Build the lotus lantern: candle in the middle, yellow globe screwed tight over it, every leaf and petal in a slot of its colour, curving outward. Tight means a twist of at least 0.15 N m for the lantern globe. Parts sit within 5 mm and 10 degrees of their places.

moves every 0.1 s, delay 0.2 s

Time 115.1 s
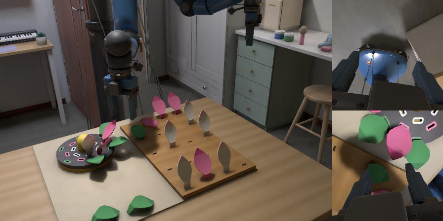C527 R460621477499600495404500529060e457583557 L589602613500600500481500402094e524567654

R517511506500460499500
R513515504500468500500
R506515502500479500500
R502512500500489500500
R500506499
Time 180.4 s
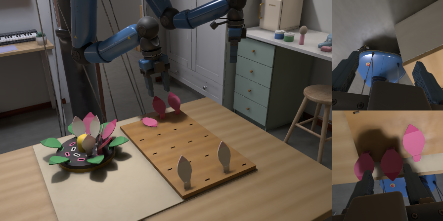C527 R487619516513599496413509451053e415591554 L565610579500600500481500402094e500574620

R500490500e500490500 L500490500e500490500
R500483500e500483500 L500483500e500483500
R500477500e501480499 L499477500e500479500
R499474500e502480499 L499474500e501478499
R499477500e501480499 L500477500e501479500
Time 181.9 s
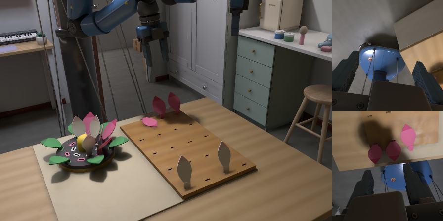C527 R487590516513599496413509451053e416565554 L565581579500600500481500402094e500548620

hold
hold
hold
R500505500500500501500
R499513501501500501500
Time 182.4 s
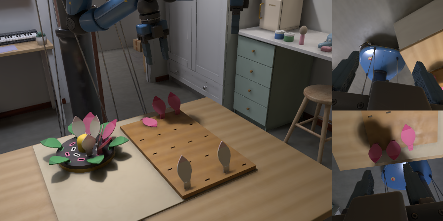C527 R487590516513599497413509451053e415561554 L565580579500600500481500402094e500544620

R499524501503500503500
R499534501504500505500
R499543501506500507500
R498549501507500509500
R498546501506500508500
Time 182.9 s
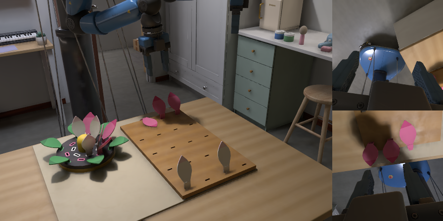C527 R487602516506600501413506452053e415561554 L565580579500600500481500402094e500544620

R498537501504499505500
R498526501502499503500
R499516501501500501500
R499507501
hold
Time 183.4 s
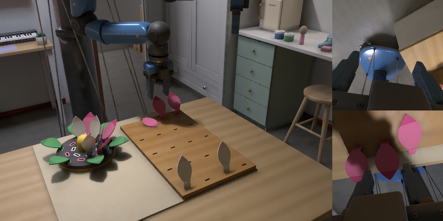C527 R486623516495599510413500451053e420562552 L565580579500600500481500402094e500544620

hold
hold
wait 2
R500503501
R500508501
R499514501
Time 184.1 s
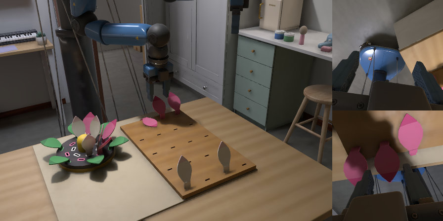C527 R486624517495599510413500451053e420562552 L565580579500600500481500402094e500544620

R499518502
R499516502
R500510501500500500484
R500504500
hold
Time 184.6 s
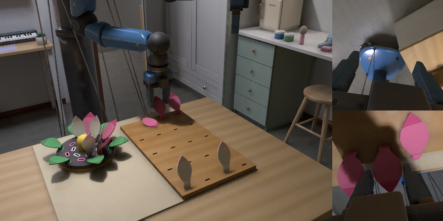C527 R486632517495599510413500451053e420562552 L565580579500600500481500402094e500544620

hold
R500498501
R500489501
R500479500
R500469498
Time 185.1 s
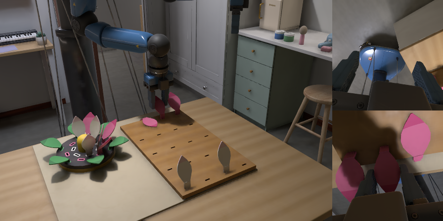C527 R486633518495599510413500451042e420562551 L565580579500600500481500402094e500544620

R499462495499499499500
R499457485498496498500
R497455474497493496500
R491462462496490495500
R483473453494488497500
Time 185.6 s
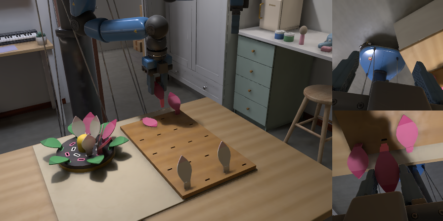C527 R486615514497600508414501449040e420562552 L565580579500600500481500402094e500544620

R473483451494487501500
R464489454494487504500
R456494460495487506500
R452496466497486508500
R449498471499487507500
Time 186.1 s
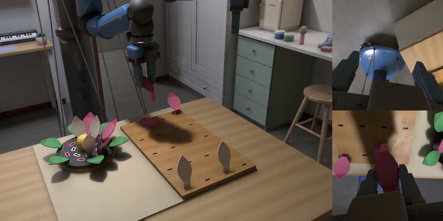C527 R475601491499600499427499431040e427563552 L565580579500600500481500402094e500544620

R446500474500488506500
R444501478500490505500
R443502481501493504500
R441504485503496504500
R441506490504499504500
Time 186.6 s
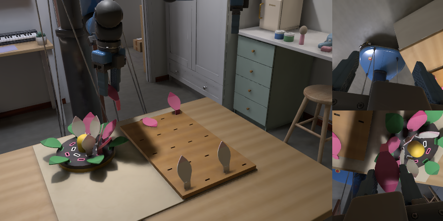C527 R447600475490599496445491417040e431563551 L565580579500600500481500402094e500544620

R441510497505500503500
R443515503506500502500
R451525510506500501500
R463535514505500501500
R485539507503500501500
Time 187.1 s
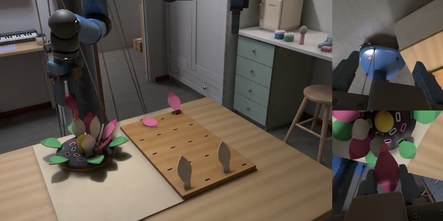C527 R416605470486599504448496415040e433563546 L565580579500600500481500402094e500544620

R506536498
R513527494
R511516494
R505507496
R501502499
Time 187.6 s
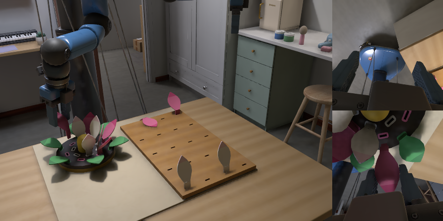C527 R410623472485598509448500414040e433563545 L565580579500600500481500402094e500544620

hold
hold
hold
R500501500501500499500
R500503500502499499500
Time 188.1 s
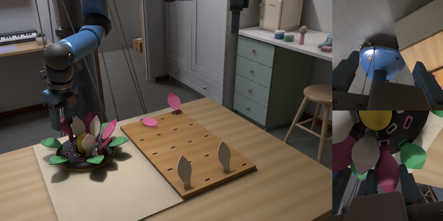C527 R411625471485598508448499414040e433563545 L565580579500600500481500402094e500544620

R500505500
R500505500
R500505500
R500505501
R500505501
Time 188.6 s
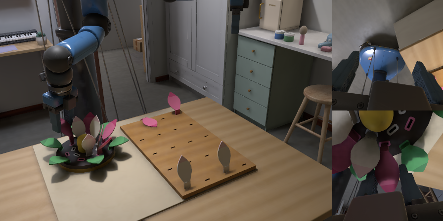C527 R411627471486598510449501414040e433563543 L565580579500600500481500402094e500544620

R500505500
hold
hold
hold
R500500501500500500516
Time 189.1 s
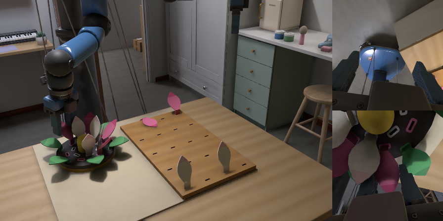C527 R411629471486598510449501414040e433563543 L565580579500600500481500402094e500544620

hold
hold
hold
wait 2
R500497499
R501491499
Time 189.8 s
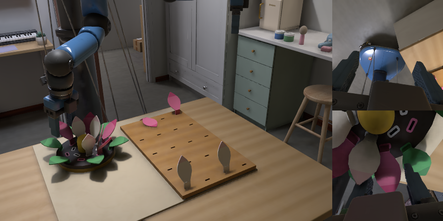C527 R411629471486598510449501414056e433563543 L565580579500600500481500402094e500544620

R503482499501498500506
R506470500502492499500
R514465502504483498500
R529473509507471498500
R540485512509463497500
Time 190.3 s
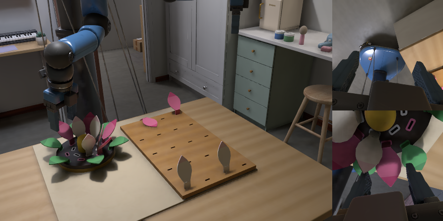C527 R413621470485598511454503411062e433563543 L565580579500600500481500402094e500544620

R545496509509459496500
R545502505509457496500
R543506503509456495500
R542507503510456494500
R541508504511456493500
